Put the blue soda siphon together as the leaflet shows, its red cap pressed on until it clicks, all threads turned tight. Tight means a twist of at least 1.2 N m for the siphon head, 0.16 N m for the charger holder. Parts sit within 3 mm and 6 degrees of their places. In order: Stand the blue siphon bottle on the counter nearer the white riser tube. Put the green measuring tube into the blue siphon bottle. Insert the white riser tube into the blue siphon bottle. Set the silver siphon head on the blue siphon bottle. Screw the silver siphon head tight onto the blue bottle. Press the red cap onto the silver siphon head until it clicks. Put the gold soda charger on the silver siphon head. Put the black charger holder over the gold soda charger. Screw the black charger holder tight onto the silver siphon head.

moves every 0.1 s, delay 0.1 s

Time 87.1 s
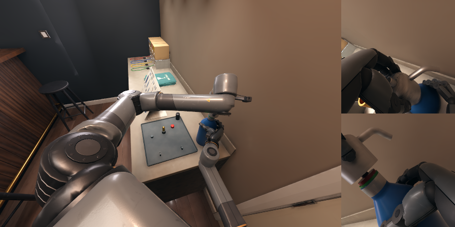C544 R558628360478521595597499523083t523490623i527584625m506593624r483592621e559622224 L556597359500600500474500403044t517485624i526423625m506425624r486457556e461571339 E536544

hold
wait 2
L502502504
hold
hold
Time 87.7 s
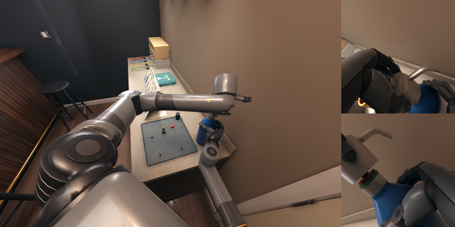C544 R557628360478521595597499523083t523490623i527584625m506593624r483592621e558622224 L556598359500600500474500403044t517485624i526423625m506425624r486457556e461571339 E536544

hold
L501502503
L499503504500500499500
L498503505500500498500
L499505505
L501506504
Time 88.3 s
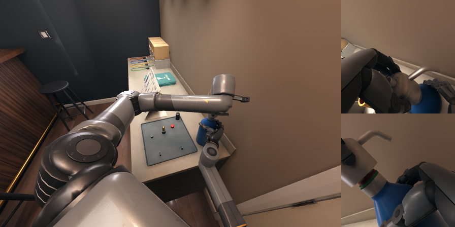C544 R557628360478521595597499523083t523490623i527584625m506593624r483592621e558622224 L555598360501600501474501403044t517485624i526423625m506425624r486457556e459572339 E536544

L502507503
L502507503e499500500
L502507503e498500500
L502507503e499500500
